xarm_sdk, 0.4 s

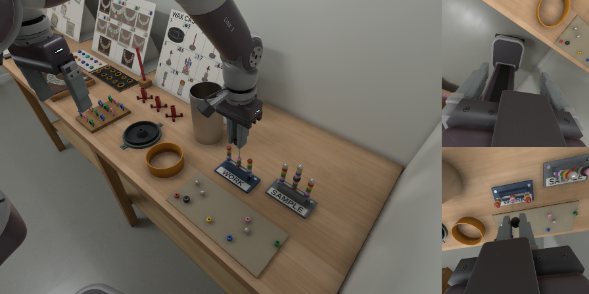R 503 -376 153, -1 0 -100, -33 -94 1, 17. L 347 -54 293, 0 0 -100, 0 -100 0, 94. Base. Camera 50 -518 592, 66 27 -70, 37 -93 -1
right.set_servo_cartesian([503.3, -375.8, 153.4, 179.7, 0.2, -19.5])
right.set_gripper_position(151)
left.set_servo_cartesian([346.9, -53.5, 293.1, -179.9, 0.1, 0.0])
left.set_gripper_position(850)
base.move(0.0, 0.0, 0.0)

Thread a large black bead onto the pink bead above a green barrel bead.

right.set_servo_cartesian([518.2, -378.8, 152.9, 179.7, 0.2, -19.7])
right.set_gripper_position(127)
left.set_servo_cartesian([346.9, -53.6, 293.1, -179.9, 0.1, 0.0])
base.move(-0.1, 0.0, 0.0)
